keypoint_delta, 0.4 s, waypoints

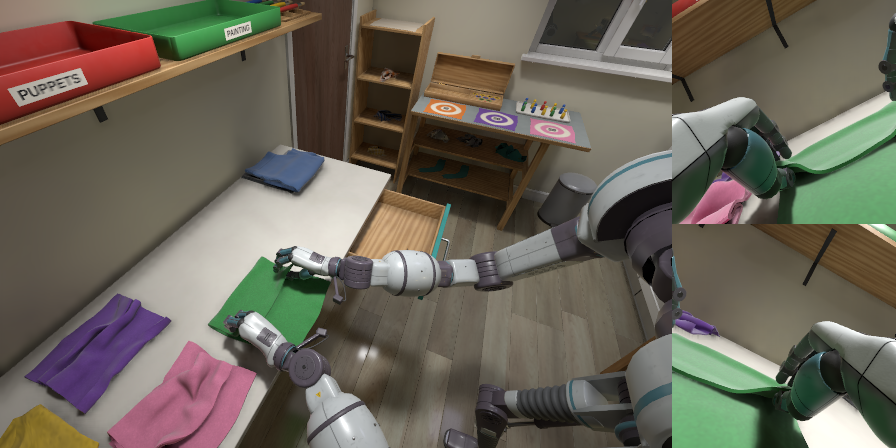R -141 807 638, -69 70 18, -64 -71 29, 13, tips 21 41 153, 30 74 155, 6 75 154. L -228 811 439, -60 70 39, 65 71 -28, 16, tips 21 -40 153, 30 -76 154, 6 -76 154. Base. Camera 1649, 3 68 73, 100 -4 0

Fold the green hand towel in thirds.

R508494496502503499495494502t500497500i500503500m500502500 L508493497503505497492492502t500504500i500497500m500496500
